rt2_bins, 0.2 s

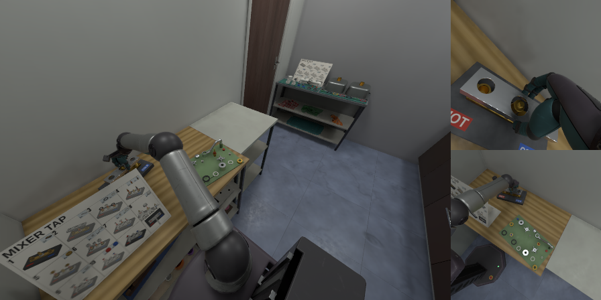R 798 9 89, -2 5 -100, 96 30 0, 47, tips 15 16 124, 24 78 125, 6 78 125, -10 42 56, -22 42 51. Base. Camera -3 89 756, 46 -56 -68, -77 -64 0

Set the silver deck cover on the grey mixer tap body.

0 128 128 124 128 128 128 170 128 128 128 128 128 128 128 128 128 128 128 128 128 128 128 128 128 128
